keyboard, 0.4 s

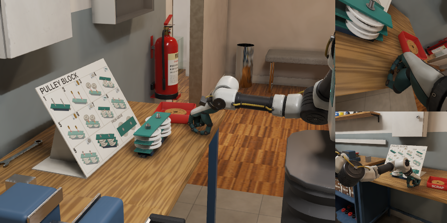R 117 637 1587, 0 100 0, -71 0 70, 5, tips 18 32 107, 18 60 108, 7 45 63, -10 43 56, -22 42 51. Base. Camera 1485, 0 33 95, 100 0 0

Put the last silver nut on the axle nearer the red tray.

> a4 r31 s1 x5
